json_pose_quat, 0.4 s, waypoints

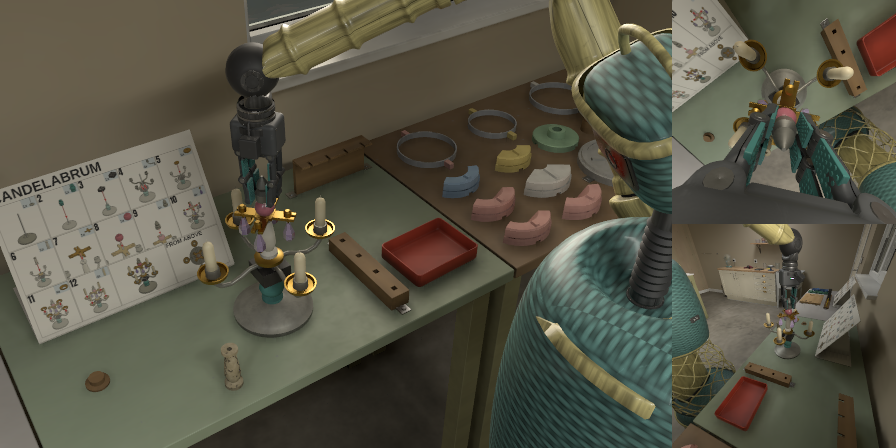R 714 50 293, -1 1 -100, -88 -48 0, 27. Camera -168 734 1062, 57 -56 -61, -71 -71 -1
{"arm": {"position": [0.714, 0.050, 0.293], "rotation": [0.002, -0.860, 0.510, 0.004], "gripper": 0.027}}

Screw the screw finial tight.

{"arm": {"position": [0.714, 0.048, 0.294], "rotation": [-0.004, -0.618, 0.786, -0.001], "gripper": 0.021}}
